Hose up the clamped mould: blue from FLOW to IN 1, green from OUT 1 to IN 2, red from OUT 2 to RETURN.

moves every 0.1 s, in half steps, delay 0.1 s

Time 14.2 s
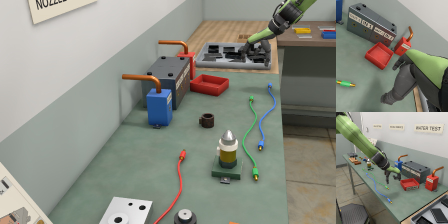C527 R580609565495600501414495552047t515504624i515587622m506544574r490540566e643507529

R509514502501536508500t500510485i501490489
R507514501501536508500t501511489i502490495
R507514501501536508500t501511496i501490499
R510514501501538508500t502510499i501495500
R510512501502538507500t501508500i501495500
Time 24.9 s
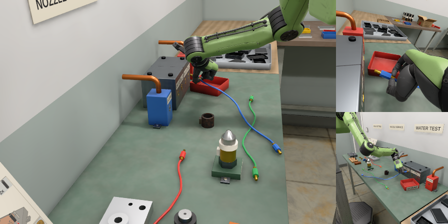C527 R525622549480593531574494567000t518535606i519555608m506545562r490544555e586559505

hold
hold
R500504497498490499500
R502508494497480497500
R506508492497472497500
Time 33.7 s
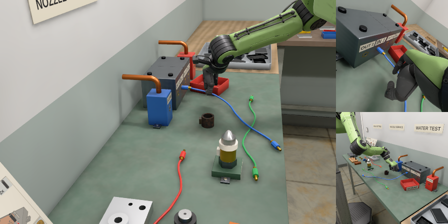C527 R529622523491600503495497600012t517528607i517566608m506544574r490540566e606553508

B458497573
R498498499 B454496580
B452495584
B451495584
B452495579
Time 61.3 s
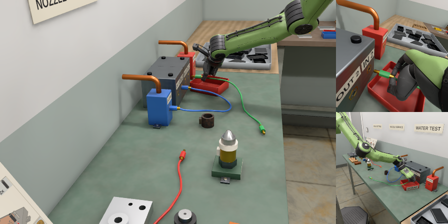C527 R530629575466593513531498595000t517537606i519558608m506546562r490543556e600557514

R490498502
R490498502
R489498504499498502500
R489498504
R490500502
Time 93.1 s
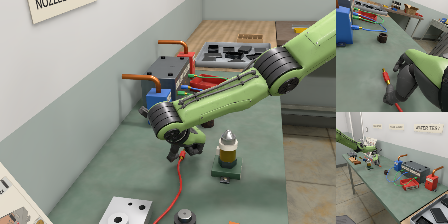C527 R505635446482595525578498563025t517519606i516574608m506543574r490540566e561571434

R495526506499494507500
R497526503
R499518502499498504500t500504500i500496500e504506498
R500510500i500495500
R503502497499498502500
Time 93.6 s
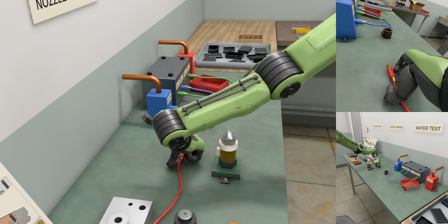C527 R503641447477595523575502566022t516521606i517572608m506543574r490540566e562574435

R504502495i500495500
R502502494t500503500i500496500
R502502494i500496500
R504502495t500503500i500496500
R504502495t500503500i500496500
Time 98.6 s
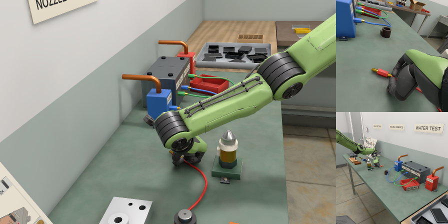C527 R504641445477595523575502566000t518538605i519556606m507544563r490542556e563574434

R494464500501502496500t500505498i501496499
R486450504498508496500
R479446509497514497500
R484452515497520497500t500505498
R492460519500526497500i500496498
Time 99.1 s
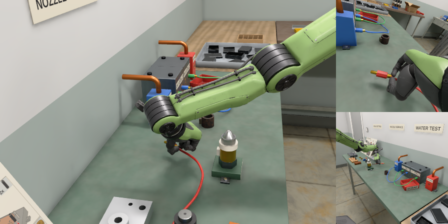C527 R501631447481595524580500561000t518538606i519555607m507545563r489543556e560569434

R499466520501526498500
R501472517500522500500
R501482511500514500500
hold
hold
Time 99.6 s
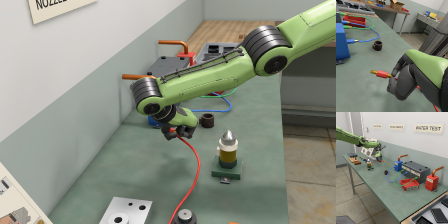C527 R501624451487596527589500545000t518539606i519555607m507545563r489543556e553558432

hold
B499500498
B495500490
B488500478
B480501464
R504498508 B473501451
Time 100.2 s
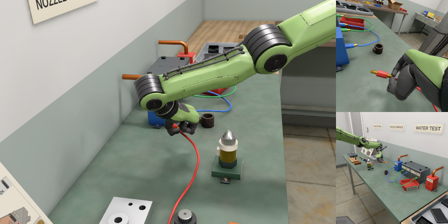C527 R504624460488595528591499541000t518539606i519555607m507545563r489543556e555558438

B468502442
B464502434
R502498501 B461503429
B459503425
B458503424
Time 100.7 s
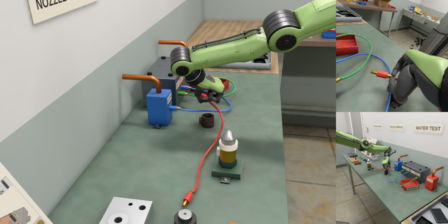C527 R533624513495595529598499518000t518539606i519555607m507545563r489543556e575558475

B459503427
B461503430
B465502436
B470502446
B475501455
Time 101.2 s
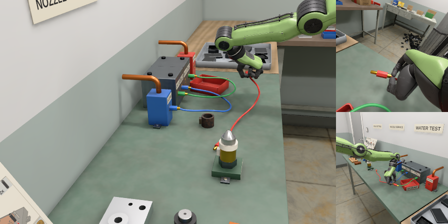C527 R577624560503596529600500492000t518539606i519555607m507545563r489543556e609558514

R497500495 B481501467
B489501480
B497501491
R494500495 B507500493
B518500487
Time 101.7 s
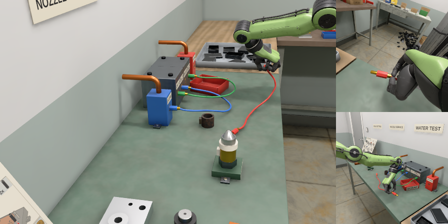C527 R595623572505596529599500483000t518539606i519555607m507545563r489543556e625558526

B531500477
R499502502 B542499468
B551498460
R499502502 B558498457
B563498456
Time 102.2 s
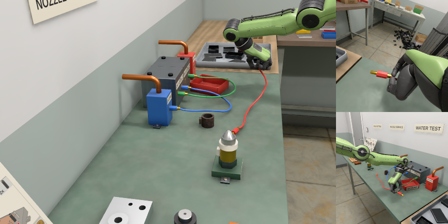C527 R587624580508595529596500474000t518539606i519555607m507545563r489543556e615558530

B565497454
B564497453
B563497456
B557498460
B550498465
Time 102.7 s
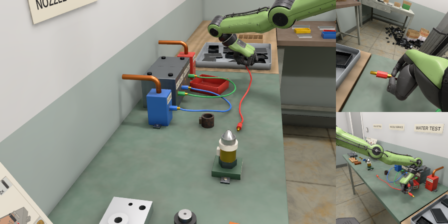C527 R577624595513596527591499458000t518539606i519555607m507545563r489543556e596558541

B541498471
B530499479
R503498500 B518499489
R503498497
hold
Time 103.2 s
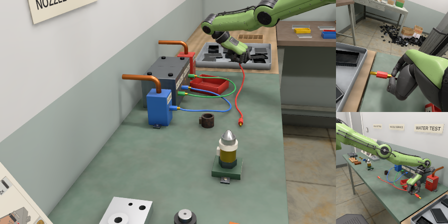C527 R573624604515596525587499451000t518539606i519555607m507545563r489543556e587558549

hold
R500498500
hold
hold
hold
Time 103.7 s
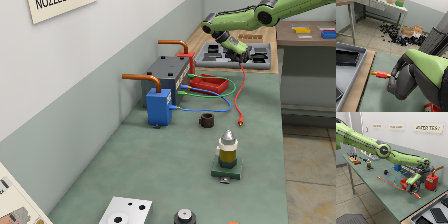C527 R573624603515596526587500451000t518539606i519555607m507545563r489543556e587558549

hold
R494500500499490502500 B500500500
R487502502497480503500
R482504503497472503500
R479504503496468505500
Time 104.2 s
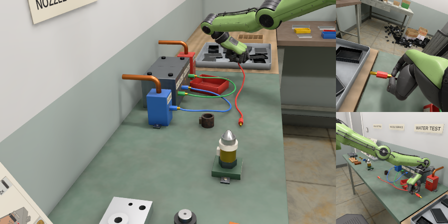C527 R571624604511596526591500459000t518539606i519555607m507545563r489543556e588560549

R478504505496464505500
R478502505496462505500
R479504503496462505500
R479502503499464504500
R479502503499462504500
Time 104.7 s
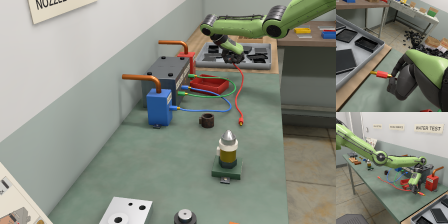C527 R565625604499597524600503492000t518539606i519555607m507545563r489543556e593568547

R480502502499462504500
R480500502500462503500
R480500502500462503500
R479500500500462503500
R477500499500462503500
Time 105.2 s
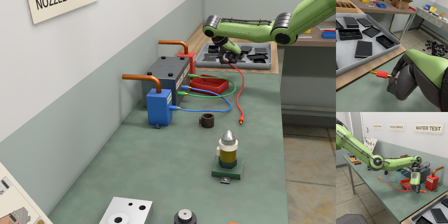C527 R559625605488597521596506527000t518539606i519555607m507545563r489543556e601574546

R477500499500462503500
R476500501503464503500
R477498499503462503500
R476498498504462501500
R479500497504462501500
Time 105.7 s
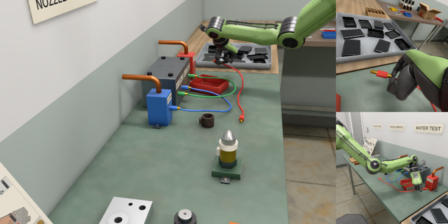C527 R552625604479596517580507559000t518539606i519555607m507545563r489543556e607578546

R481500497504464498500
R483500496504464498500i501495498
R483502496507462498500
R480506496506464500500
R474508496504468501500t500506498
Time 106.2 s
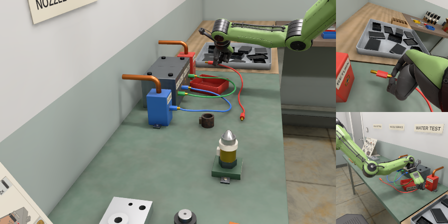C527 R547626603475596514555502583000t518539606i519555607m507545563r489543556e613580546

R464514499500476503500t500506497
R461518503496484505500
R472512502
R490504499500498503500
hold
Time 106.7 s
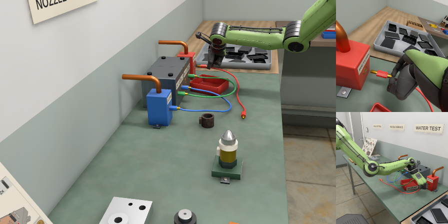C527 R539629603471595509541504591000t518539606i519555608m507545563r489543556e611581545

R503498500500500500500
hold
hold
hold
hold
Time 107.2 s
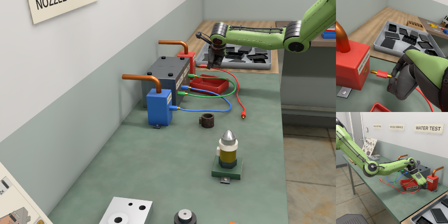C527 R539629603471595509541504591000t518539606i519555608m507545563r489543556e611581545

hold
R501500498
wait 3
R497500500
R492498504497500497500
R489498504495500496500
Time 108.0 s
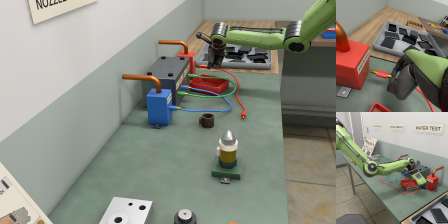C527 R540629603471595509541504591000t518539606i519555608m507545563r489543556e611581545

R487498502495498496500
R490500502
R490498502497500500500
R490498502
R489498501497500500500
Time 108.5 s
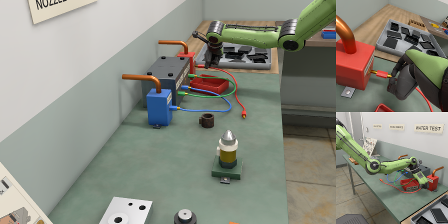C527 R537629604473596506541506591000t518539606i519555608m507545563r489543556e606579544

R489500501
R489500501499500502500
R489498501499500502500t501506497i501494497
R486496501499500502500t501508496i501493496
R483496501497500500500t501509495i502492496
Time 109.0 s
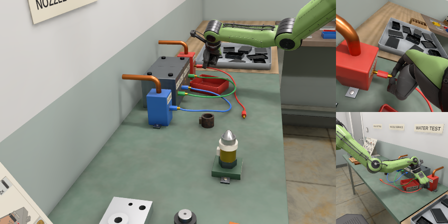C527 R535629605473596503541509591000t518539606i519555608m507545563r489543556e603578544

R483496501t501510494i502491495
R489498501t501511493i502489494
R489496501500498503500t502512492i502488493
hold
Rt501512493
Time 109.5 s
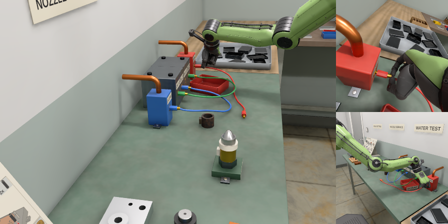C527 R534628605473596502541510590000t518540606i520555608m507545563r489543556e601577544

R492498501
hold
R493498502t502509494i502491495m500500502r500500501
R497498503t501504497i501495497m500499506r501499505
R495498503503494500500t500493501i499506500m500498508r501497507
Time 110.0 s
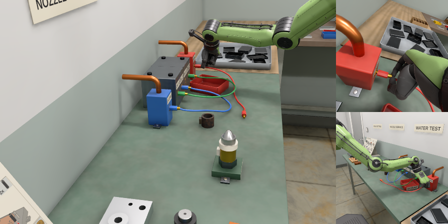C527 R533628604472596502541510591000t517540606i519555607m507545563r489543556e601577544

R489500507503490500500t500495500i499502500m499499510r501498509
R486500507501490498500t501507497i501493497m500500505r500499505
Rt502515493i503486494m500501499r500501499
Rt503516493m500500497r500500497
R502498501t503515492i503486492m500500497r500500497
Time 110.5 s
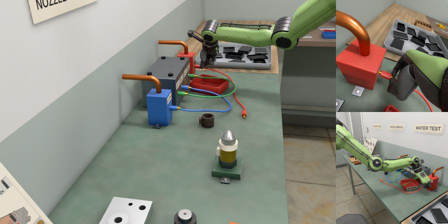C527 R531629605473596501536509593000t517538606i518557608m507544571r490541563e600577544

R496500502t503515491m500500497r500500497
R490500502499500502500t502512494i502489494m500500497
R485498503497500503500t503513493i503488493m500500497r500500497
R479496500496500502500t503515491i503486491m500500497r500501497
R474494499496500502500t504516490i504485490m500500497
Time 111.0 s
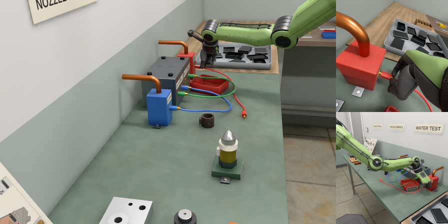C527 R531629606473596500536510593000t516539607i518557609m507544567r490541559e599577544

R472492499497498503500m500500497r500501498
R464492499496498505500m500501498r500501499
R459492499
R457492501498496506500
R459492505
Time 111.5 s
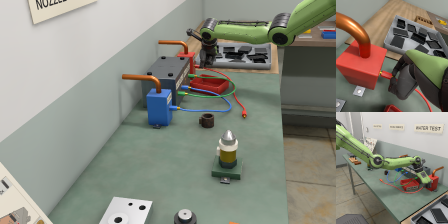C527 R531629605473596497538514591000t515540606i518559608m507545563r490542556e595574543

R461492506
R461492509
hold
R486510504500500497500 B500500500
hold
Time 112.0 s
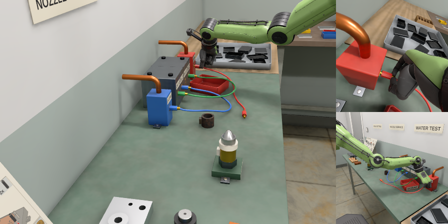C527 R531629605473596497538514591000t515540606i518559608m507545563r490542556e595574543

R486510504
hold
hold
R486506504i503484492m500501499r499501499
R499508504503498500500t504512493i503486493m500500501r499500500
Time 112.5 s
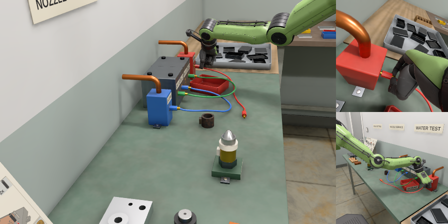C527 R531629605474597497539513591000t515540605i518558607m507545563r490542556e595574543

R512510505506498500500t503503497i501495497m500499505r500499504
R513510503t502493502i499505500m500498510r500498508
R512510502500500497500t501491501i499508501r500500507
R509508502t501491502i499510502r500499506
R503502503500500500500t500493501i499505501m500500502
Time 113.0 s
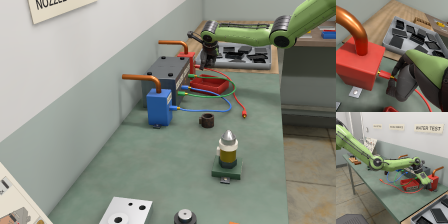C527 R533631606475597500538510592006t517532607i518562607m507543572r490542563e599576544

R503500503507492504500t500498500i500501500m500501502
R504500501513484506500
R504500501515482507500t500502499
R503500497513482506500
R501500496507488504500
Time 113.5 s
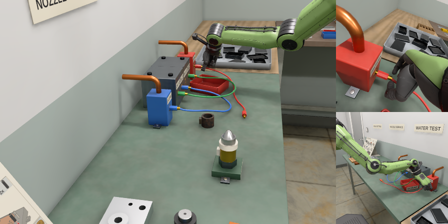C527 R534631607471595505528503596011t518528607i518565608m507544574r490540566e606579544

hold
hold
hold
hold
R500500500
R498500499
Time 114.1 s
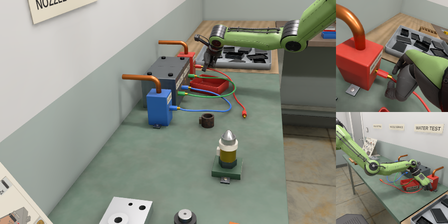C527 R534631607469595506525501597010t518529606i518565608m507544574r490540566e609580544

hold
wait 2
R491494498i500498499
R485490496499500502500t500505498i501494498m500500498r500500498
R488492495t500504500i500495500m500499500r500500501
Ri500496501r500500501
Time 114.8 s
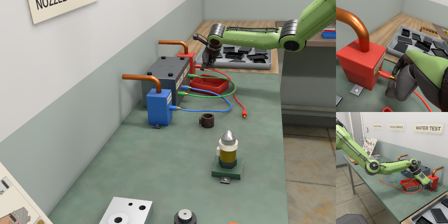C527 R532630606469595506525502597008t518530606i518563607m507544574r490540565e607580544

Rt500502501i500497501
Ri501495500
Rt500502500i501495500
Rt500503500i500498500
Rt500503498i500497498m500501499r500500499
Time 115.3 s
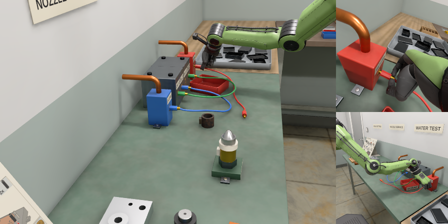C527 R532629606469595506525503597000t518534607i519556608m507543574r490540566e607580544

Rt501509495i502492494m500500497r500500497
Rt501509494i502490494
R497498500t501508496i502491496m500500497r500500497
R493496499498500499500m500500497r500500497
R486494498497500500500t501507497i501493497m500500497
R480492499t501509496i501491495m500500497r500500497
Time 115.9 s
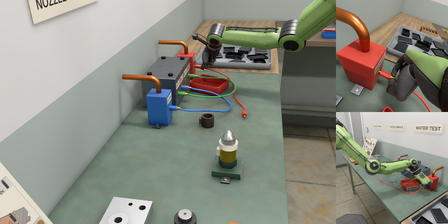C527 R532629606469595505525503597000t518536606i520555608m507543570r490541562e606580544

R474492499497498503500t501511494i501489494m500500497r500501497
R470492498497498503500t502512493i502488493m500500497
R463490497t501513492i501486492m500500497r500501497
R457488498499496504500t502515492i502485491m500500497
R454488498498496506500m500501498r500501498
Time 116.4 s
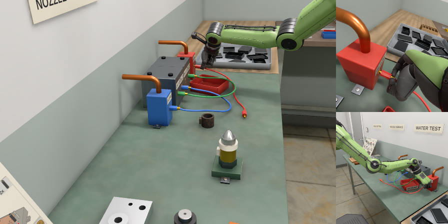C527 R531630606470595503526506596000t517537606i519555607m507543565r490542558e603579543

hold
R456490502m500501499r500501499
R456490505
R455490506
R455490506
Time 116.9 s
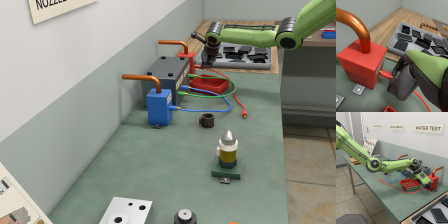C527 R531629606469595502527507596000t517538606i519556607m507545563r490543556e602578543

R486510504500500497500 B500500500
hold
hold
hold
hold
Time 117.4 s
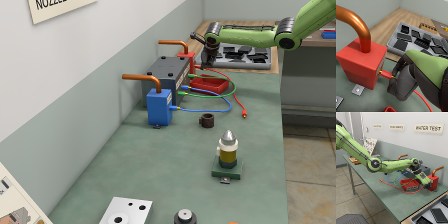C527 R531630606471596502528506596000t517538605i519556606m507545563r490543556e602578543

R496508502503498500500
R510510503504498498500
R512512505
R510512503500500497500
hold
